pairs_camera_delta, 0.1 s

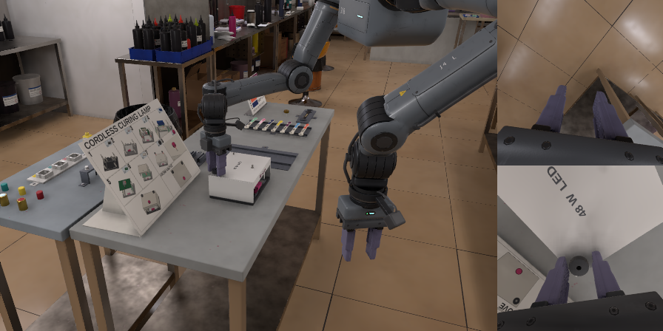R -101 12 1320, 0 90 44, 70 32 -65, 35. L 222 174 843, 0 90 44, -99 5 -11, 40. Base. Camera 693, 0 -90 -44

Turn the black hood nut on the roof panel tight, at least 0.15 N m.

R: position x=-1 y=+0 z=+0 rotation rx=+0.1 ry=-24.7 rz=-12.1 | L: position x=+0 y=+0 z=+0 rotation rx=+0.0 ry=+0.1 rz=+0.1 | base forward=+0 left=+0 turn_left=+0.0
